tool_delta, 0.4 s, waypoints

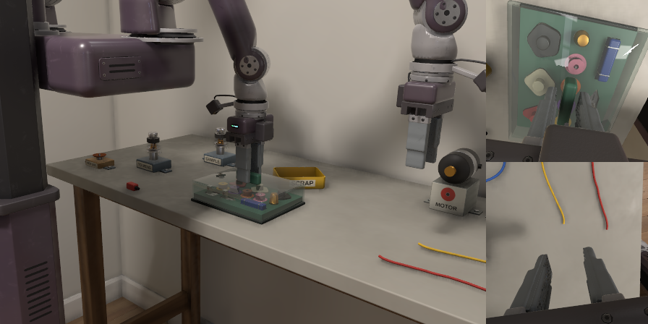R 294 197 759, 0 100 0, -65 0 -76, 40. L 19 293 957, 0 100 0, -64 0 -77, 26. Base. Camera 356, 1 27 96, 100 -2 0

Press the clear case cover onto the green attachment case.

R500500500 L484500437500500500519 B500500500
